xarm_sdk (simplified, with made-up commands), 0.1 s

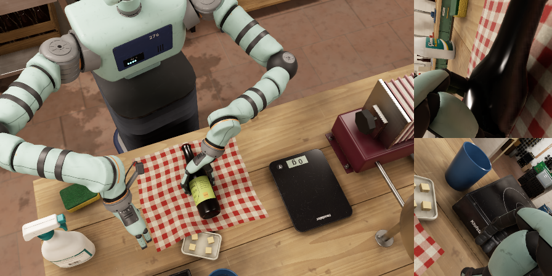R 603 -243 109, 0 0 -100, 100 0 0, 31, tips 12 18 104, 18 62 105, 4 61 105. L 540 -44 30, 50 -9 -86, 17 99 0, 55, tips 13 -8 106, 17 -75 107, 3 -76 105. Base. Camera 938 -212 1073, -44 22 -87, 49 87 -3
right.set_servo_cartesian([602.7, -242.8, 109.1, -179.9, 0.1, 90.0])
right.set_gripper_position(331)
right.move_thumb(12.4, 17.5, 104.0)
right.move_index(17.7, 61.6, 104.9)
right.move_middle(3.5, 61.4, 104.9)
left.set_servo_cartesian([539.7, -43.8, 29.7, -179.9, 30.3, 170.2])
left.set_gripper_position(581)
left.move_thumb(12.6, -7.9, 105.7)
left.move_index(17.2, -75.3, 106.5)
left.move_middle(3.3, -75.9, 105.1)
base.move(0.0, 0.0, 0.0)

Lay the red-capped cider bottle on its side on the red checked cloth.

right.set_servo_cartesian([602.3, -242.8, 109.0, -180.0, 0.1, 90.0])
right.set_gripper_position(332)
right.move_thumb(12.2, 17.2, 104.1)
right.move_index(17.7, 61.3, 104.8)
right.move_middle(3.5, 61.1, 105.1)
left.set_servo_cartesian([538.8, -43.7, 25.8, -180.0, 30.2, 170.1])
left.set_gripper_position(424)
left.move_thumb(14.3, -41.1, 98.6)
left.move_index(17.2, -53.3, 105.0)
left.move_middle(3.5, -67.2, 104.2)
base.move(-0.1, 0.1, 0.0)
